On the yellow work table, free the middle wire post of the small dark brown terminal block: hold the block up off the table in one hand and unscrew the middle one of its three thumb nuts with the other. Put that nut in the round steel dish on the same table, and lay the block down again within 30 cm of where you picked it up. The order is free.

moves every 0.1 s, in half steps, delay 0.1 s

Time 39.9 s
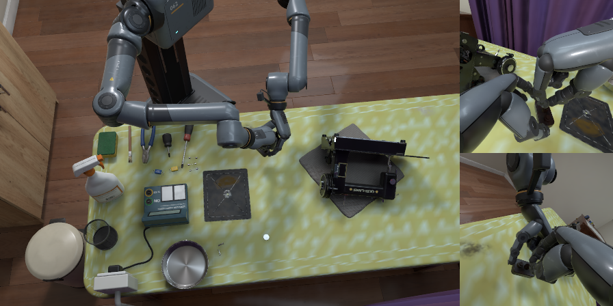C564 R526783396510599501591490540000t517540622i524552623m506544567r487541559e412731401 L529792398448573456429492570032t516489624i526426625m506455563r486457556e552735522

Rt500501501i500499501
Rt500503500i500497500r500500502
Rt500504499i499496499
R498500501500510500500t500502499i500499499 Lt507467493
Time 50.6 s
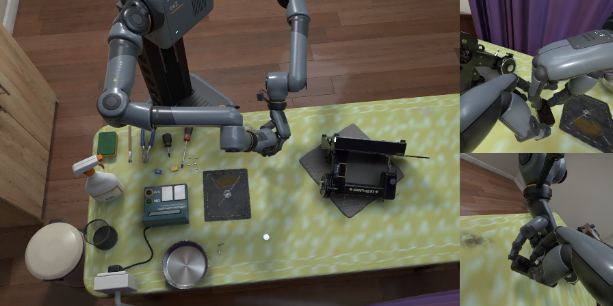C564 R527787395513599497587490549004t516532623i525558624m506545563r486542556e415732401 L529792398448573456429492570032t518489624i526426625m506455563r486457556e552735522

R478500522m500500506r500498506
R492502529m500500505r500499504
R512500521m500499504r500500503
R526500498 Lt504467493
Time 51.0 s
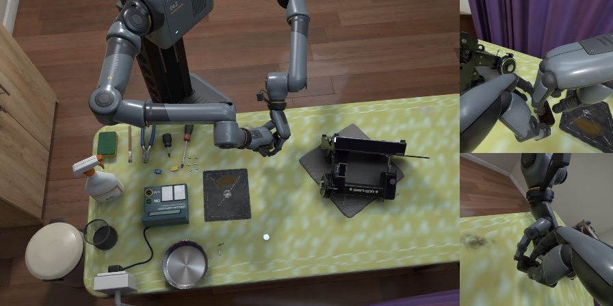C564 R524787398513599496588490546005t517531623i525561625m506544571r487540563e410729401 L529792398448573456429493570032t518489624i526426625m506455563r486457556e552735522

R526500476m500500502r500500502
R508498471
R486500480
R472500503m500500501
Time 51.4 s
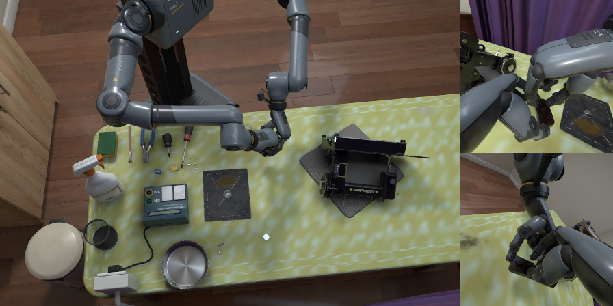C564 R528787395513599497588490546005t517531623i525561625m506544574r487540566e415731401 L529792398448573456429492570032t517489624i526426625m506455563r486457556e552735522

R474498524500500500500
R493500530
R514502520i500499500
R528500497
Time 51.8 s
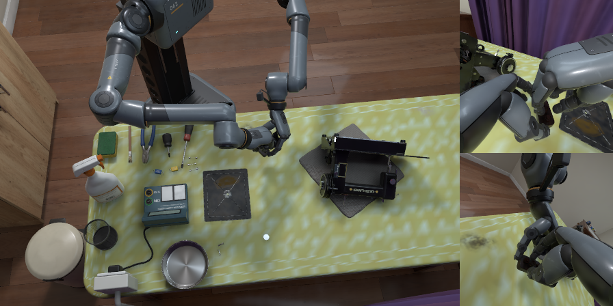C564 R524787398513599497588490546005t517531623i525561625m506544575r487540566e410730401 L529792398448573456429493570032t517489624i526426625m506455563r486457556e552735522

R524500477r500500501
R507498474
R486498480
R472498503
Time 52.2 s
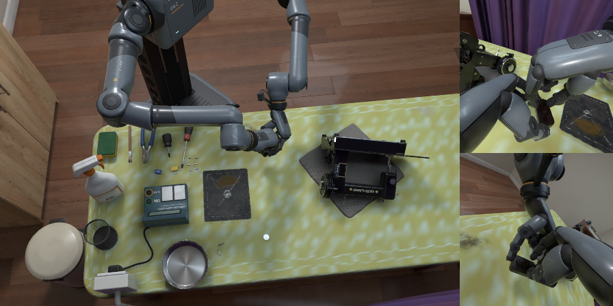C564 R528787394513599497588490546005t517531623i525561625m506544575r487540567e414731401 L529792398448573456429492570032t516489624i526426625m506455563r486457556e552735522

R474498524
R494500528e489492501
R514502520e513496498
R527500500
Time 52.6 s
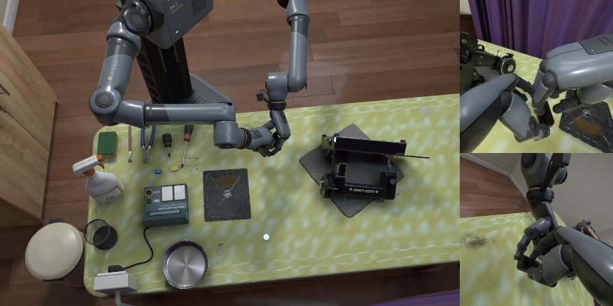C564 R525787398513599497588490546005t517531623i525562625m506544575r487540567e412730401 L529792398448573455429493570032t516489624i526426625m506455563r486457556e552735522

R524500477
R508498471
R486500480 Lt507467493
R473500504
